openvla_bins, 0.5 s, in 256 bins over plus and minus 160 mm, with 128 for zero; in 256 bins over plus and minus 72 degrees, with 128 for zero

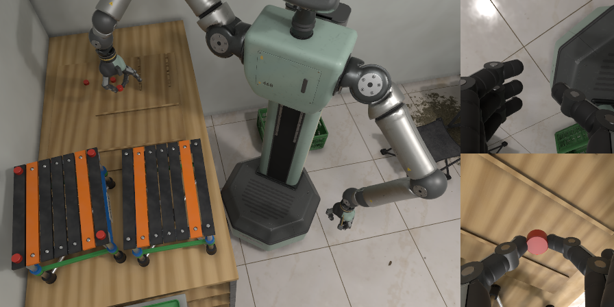R -426 -257 1376, -1 54 84, 71 -59 38, 16, tips 0 -18 144, 23 89 140, 0 16 146, -23 79 144. L 481 299 1608, 0 54 84, -90 -37 24, 30, tips 0 25 145, 23 -23 146, 0 -23 146, -23 -23 146. Base. Camera 2050, 0 -54 -84

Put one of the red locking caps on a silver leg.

157 193 50 128 137 143 3 128 128 128 128 128 128 128 128 128 128 128 128 128 128 128 128 128 128 61 128 128 128 128 128 128 128 128 128 128 128 128 128 128 128
